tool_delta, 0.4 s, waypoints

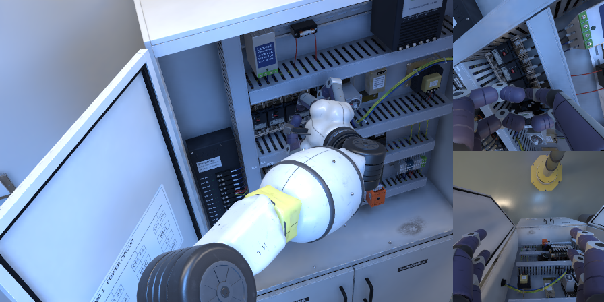R 513 620 736, 0 100 0, -97 0 -22, 202, tips 29 -117 235, 29 116 235, -29 116 235, -29 -116 235. L 85 755 948, -24 26 93, 34 -88 34, 0, tips 0 0 235, 29 -18 173, -29 -18 173, -29 18 173. Camera 2049, -11 68 73, 99 16 0

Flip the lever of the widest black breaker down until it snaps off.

R500500500500500500500 L496491508499500500500t500501500i500500500m500500500r500501500
